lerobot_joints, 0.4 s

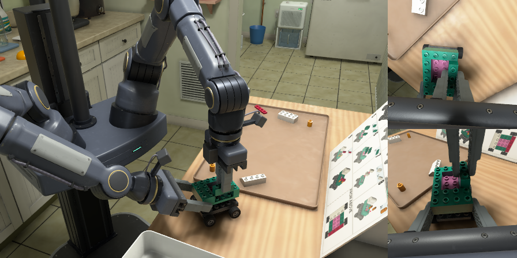R joints 27 52 34 109 64 15 -141, 512 -12 57, 34 80 -49, 92 -39 0, 63. L joints -31 53 -14 70 -8 66 92, 554 24 100, 0 0 -100, 92 -39 0, 14. Torso joints 522. Base. Camera 936 -464 609, -60 62 -51, 72 69 -1
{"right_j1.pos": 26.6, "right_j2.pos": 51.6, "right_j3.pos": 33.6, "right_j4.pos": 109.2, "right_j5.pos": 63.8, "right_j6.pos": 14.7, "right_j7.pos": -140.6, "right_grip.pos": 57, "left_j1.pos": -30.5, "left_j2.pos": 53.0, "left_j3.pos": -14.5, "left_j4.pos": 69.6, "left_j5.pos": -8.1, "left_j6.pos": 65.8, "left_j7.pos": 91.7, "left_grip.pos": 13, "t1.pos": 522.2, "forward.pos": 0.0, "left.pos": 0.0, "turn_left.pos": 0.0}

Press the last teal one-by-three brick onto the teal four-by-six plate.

{"right_j1.pos": 26.3, "right_j2.pos": 51.6, "right_j3.pos": 33.2, "right_j4.pos": 109.1, "right_j5.pos": 63.7, "right_j6.pos": 14.6, "right_j7.pos": -140.3, "right_grip.pos": 48, "left_j1.pos": -30.4, "left_j2.pos": 53.4, "left_j3.pos": -14.6, "left_j4.pos": 69.7, "left_j5.pos": -7.9, "left_j6.pos": 65.3, "left_j7.pos": 92.1, "left_grip.pos": 0, "t1.pos": 522.0, "forward.pos": 0.0, "left.pos": 0.0, "turn_left.pos": 0.0}
